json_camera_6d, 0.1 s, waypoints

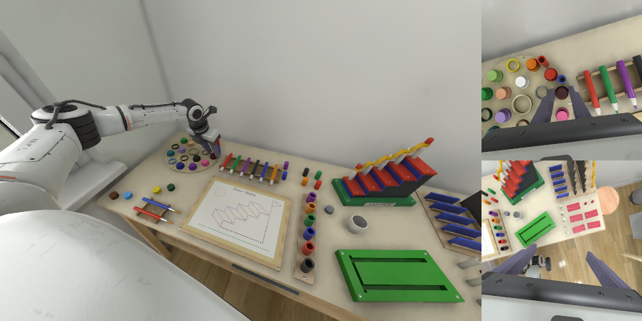R 492 164 77, 12 63 77, 72 47 -50, 128. L -129 -36 761, 14 52 84, 88 33 -35, 37. Base. Head 29 43. Camera 1280, 0 -73 -68
{"right": {"position": [0.492, 0.164, 0.077], "rotation": [0.681, -0.613, 0.400, 0.723, 0.474, -0.503], "gripper": 0.128}, "left": {"position": [-0.129, -0.036, 0.761], "rotation": [0.455, -0.790, 0.410, 0.879, 0.325, -0.348], "gripper": 0.037}, "base": [0.000, 0.000, 0.000], "head": [0.499, 0.754]}

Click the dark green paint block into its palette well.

{"right": {"position": [0.492, 0.165, 0.077], "rotation": [0.674, -0.614, 0.411, 0.730, 0.470, -0.497], "gripper": 0.128}, "left": {"position": [-0.135, -0.049, 0.739], "rotation": [0.450, -0.790, 0.416, 0.883, 0.324, -0.339], "gripper": 0.037}, "base": [0.000, 0.000, 0.000], "head": [0.497, 0.754]}
